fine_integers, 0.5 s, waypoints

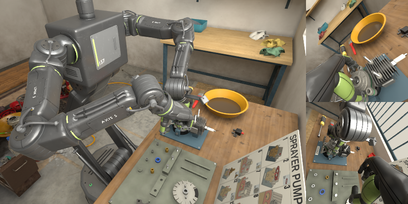R 493 -170 1021, -2 0 -100, 50 86 -1, 21, tips 16 22 107, 17 72 108, 6 44 75, -10 40 66, -21 39 59. L 454 36 915, -4 0 -100, 0 -100 0, 62, tips 14 -8 124, 23 -87 125, 8 -83 125, -10 -43 56, -22 -42 51. Base. Camera 662 -599 1476, -40 69 -60, 87 49 -2
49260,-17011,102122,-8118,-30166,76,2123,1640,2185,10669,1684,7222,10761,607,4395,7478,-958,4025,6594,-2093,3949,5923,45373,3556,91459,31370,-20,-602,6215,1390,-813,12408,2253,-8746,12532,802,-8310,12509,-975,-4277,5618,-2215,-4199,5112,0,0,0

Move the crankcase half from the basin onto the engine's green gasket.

49272,-17010,102125,-8228,-30199,65,2141,1586,2094,10729,1641,7237,10795,606,4394,7468,-962,4030,6514,-2071,3950,5924,45321,3620,90811,31390,-15,-625,4776,1788,-3117,12177,2286,-7294,12491,606,-7541,12355,-991,-4232,5730,-2134,-4105,5251,53,-2,-4
